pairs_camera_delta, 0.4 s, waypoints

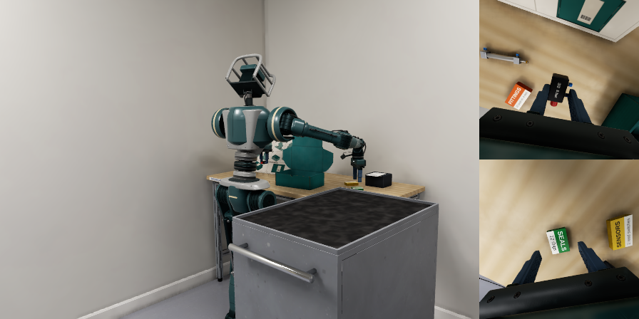R 696 114 2275, 3 99 14, -3 -14 99, 71. L 175 16 2744, 3 99 14, 78 7 -63, 36. Base. Camera 533, -3 -99 -14

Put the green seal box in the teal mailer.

R: position x=+1 y=+54 z=+8 rotation rx=+0.3 ry=-1.5 rz=-0.6 | L: position x=+0 y=+0 z=+0 rotation rx=+0.1 ry=+0.0 rz=+0.0 grip=-10 | base forward=+0 left=+0 turn_left=+0.0
